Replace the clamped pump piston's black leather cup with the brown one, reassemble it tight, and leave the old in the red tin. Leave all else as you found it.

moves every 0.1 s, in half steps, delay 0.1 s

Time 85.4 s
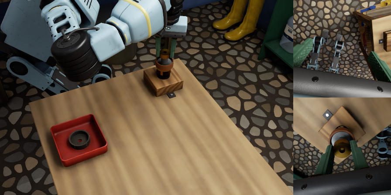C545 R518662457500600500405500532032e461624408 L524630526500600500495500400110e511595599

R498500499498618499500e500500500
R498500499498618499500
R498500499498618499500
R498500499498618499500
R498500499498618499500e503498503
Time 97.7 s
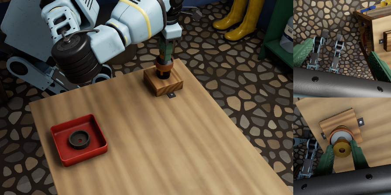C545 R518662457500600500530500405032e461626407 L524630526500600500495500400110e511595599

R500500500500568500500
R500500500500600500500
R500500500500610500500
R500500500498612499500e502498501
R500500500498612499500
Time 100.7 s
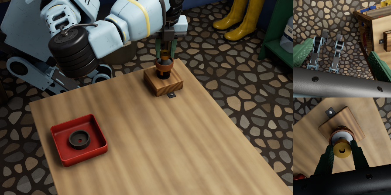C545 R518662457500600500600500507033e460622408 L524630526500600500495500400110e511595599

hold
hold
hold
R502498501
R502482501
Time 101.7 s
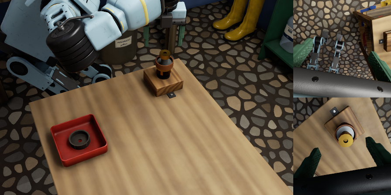C545 R513647458500600500600500506090e458615409 L524630526500600500495500400110e511595599

R437452520
R448472517e477484499
R470488509e484490499
Re494496500
hold
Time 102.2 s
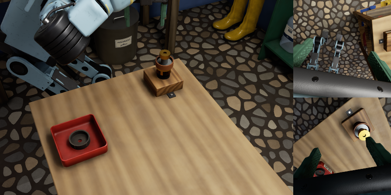C545 R501637463500600500600500506090e454612409 L524630526500600500495500400110e511595599

hold
hold
hold
hold
hold
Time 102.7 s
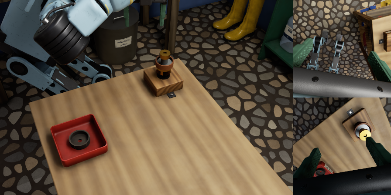C545 R501637462500600500600500506090e454612409 L524630526500600500495500400110e511595599

hold
hold
hold
hold
hold
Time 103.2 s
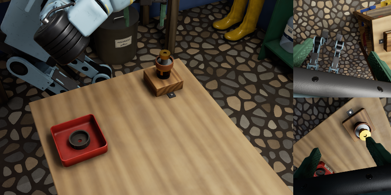C545 R501637462500600500600500506090e454612409 L524630526500600500495500400110e511595599

done
